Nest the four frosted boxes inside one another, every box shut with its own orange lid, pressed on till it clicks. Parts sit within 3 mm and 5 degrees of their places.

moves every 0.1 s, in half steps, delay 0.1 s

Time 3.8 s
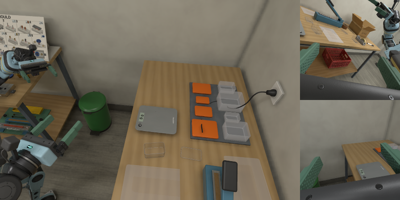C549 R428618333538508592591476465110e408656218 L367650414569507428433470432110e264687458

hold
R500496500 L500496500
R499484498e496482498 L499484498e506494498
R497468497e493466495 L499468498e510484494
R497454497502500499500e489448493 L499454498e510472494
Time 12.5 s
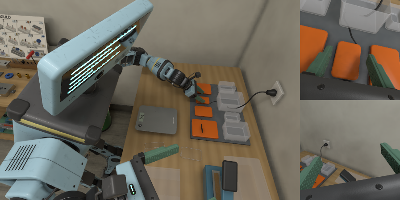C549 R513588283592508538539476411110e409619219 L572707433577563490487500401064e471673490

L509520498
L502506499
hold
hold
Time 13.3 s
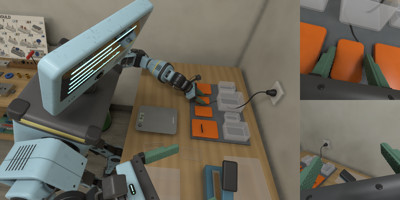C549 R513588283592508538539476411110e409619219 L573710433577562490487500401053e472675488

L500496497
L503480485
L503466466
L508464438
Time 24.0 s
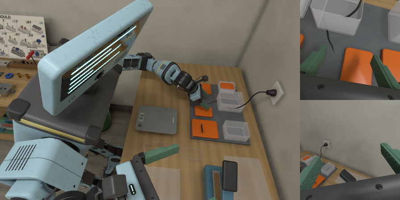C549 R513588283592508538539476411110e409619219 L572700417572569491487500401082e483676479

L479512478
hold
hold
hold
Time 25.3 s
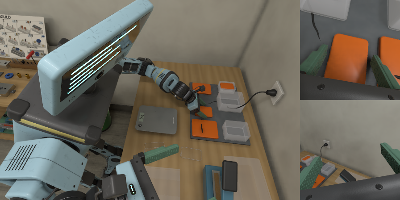C549 R513588283592508538539476411110e409619219 L571710412571569490487500401082e482682475

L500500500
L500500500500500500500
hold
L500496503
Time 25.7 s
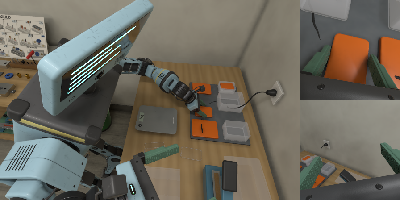C549 R513588283592508538539476411110e409619219 L571710412571569491488500401071e482682475

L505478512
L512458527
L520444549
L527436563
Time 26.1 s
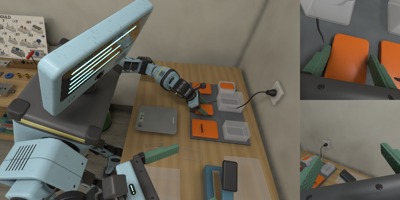C549 R513588283592508538539476411110e409619219 L572706415571569491488500401071e482679477

L532434572
L537436576e500452531
L543456579
L548478580
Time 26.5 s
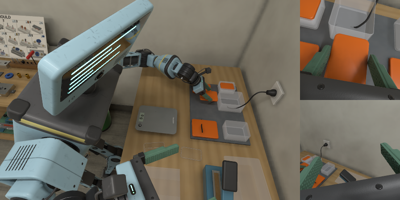C549 R513588283592508538539476411110e409619219 L579692430571570491487500401071e482670484

L558494579
L570502577
L577512564
L578522547
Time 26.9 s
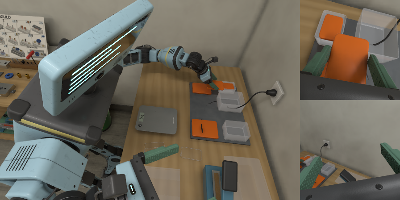C549 R513588283592508538539476411110e409619219 L591690447571570491487500401071e484666484

L569532523
L553534508
L528524500
L509510498
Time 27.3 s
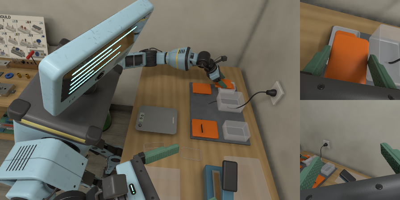C549 R513588283592508538539476411110e408619219 L606696453571570490487499401071e492667476

hold
hold
hold
hold
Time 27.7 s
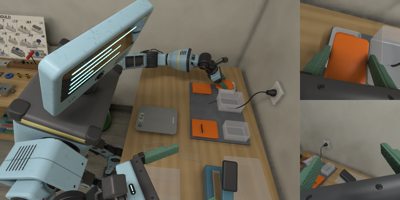C549 R513588283592508538539476411110e409619219 L607697453571570491487500401071e493667474

L513500503
L525500508
L530502508
L529506510
L521510506
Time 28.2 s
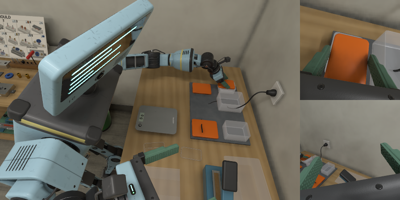C549 R513588283592508538539476411110e409619219 L611697454571570491487500401071e496666471

L511516504
L504518502
L501516502
L500510500
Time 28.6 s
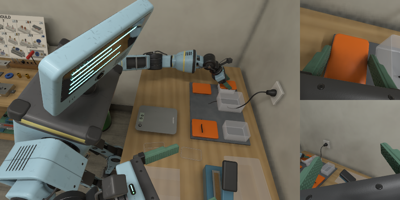C549 R513588283592508538539476411110e409619219 L614700455571570491487500401071e498666468

hold
hold
L500512500
L500518500500500503500
L500524500501500504500
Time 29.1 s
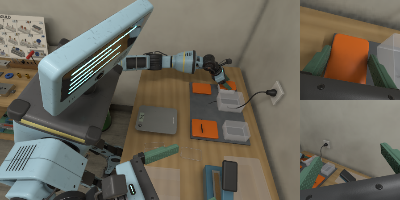C549 R513588283592508538539476411110e409619219 L614701455571569491487500401071e498666467

L500528500502500506500
L500528500
hold
hold
L500506500500500503500
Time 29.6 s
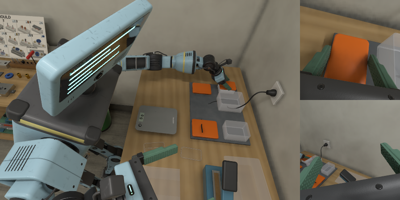C549 R512588283592508538539476411110e409619219 L614701455571570491487500401071e499666467

L499484498500500500500
L498462494
L496442485
L492432478
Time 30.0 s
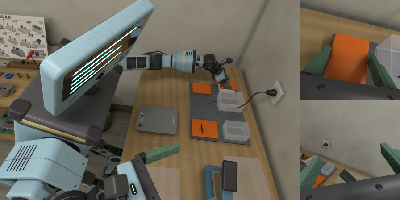C549 R513588283592508538539476411110e409619219 L614698455571570491487500401071e498665468

L493428472
L493438472
L490458466
L485476445
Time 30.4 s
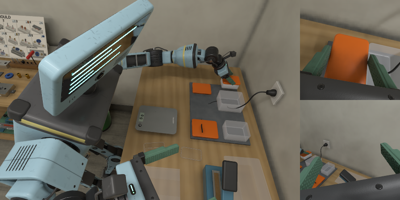C549 R513588283592508538539476411110e409619219 L612684449571570491487500401071e499661469

L478488424
L474496410
L472496404
L472496401
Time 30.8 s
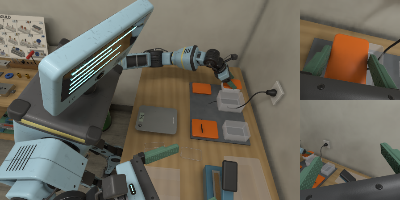C549 R513588283592508538539476411110e409619219 L608680435571570491488500401071e500662468

L473498402
L473502402
L473504402
L470508402
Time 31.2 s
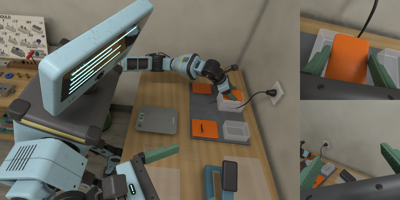C549 R513588283592508538539476411110e409619219 L602680413571569491488500401071e503664461

L473510405
L475514414
L478516424
L481516440
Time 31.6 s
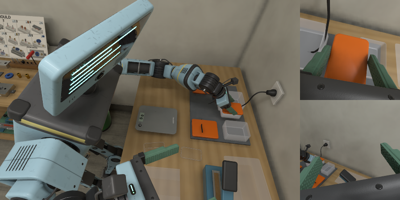C549 R513588283592508538539476411110e408619219 L596682393571569491488500401071e506667451

L487512456
L494506477
hold
L500500500
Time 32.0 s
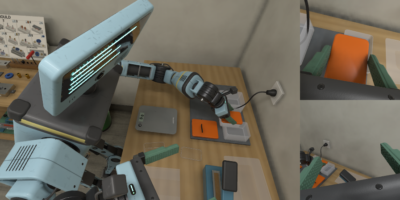C549 R513588283592508538539476411110e409619219 L593685383571569491488500401071e507669445

hold
L502500499
L511500491
L523498484
L533498477
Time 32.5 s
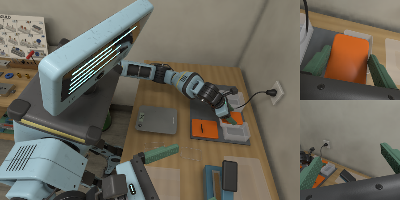C549 R513588283592508538539476411110e409619219 L594685383571569491488500401071e508669444

L536498475
L530502477
L524502482
L515508490
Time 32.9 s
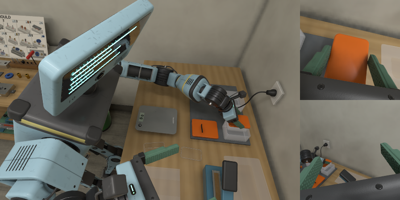C549 R513588283592508538539476411110e409619219 L602685378571570491488500401071e510666436

L509514495
L503526497
L500536500e498502507
L498540501e499496511
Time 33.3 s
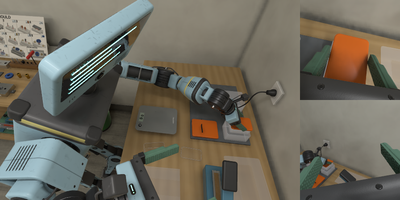C549 R513588283592508538539476411110e409619219 L604688376571569491487500401071e510666433

L501536502e498502507
L500530500
L498520501
hold
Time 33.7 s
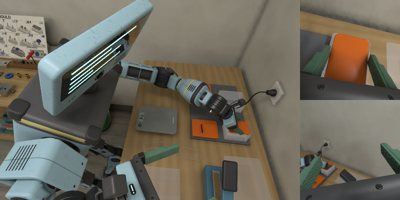C549 R513588283592508538539476411110e409619219 L604696376571570491487500401071e510667434

hold
hold
hold
L500500500500500500514
L500500500500500500505
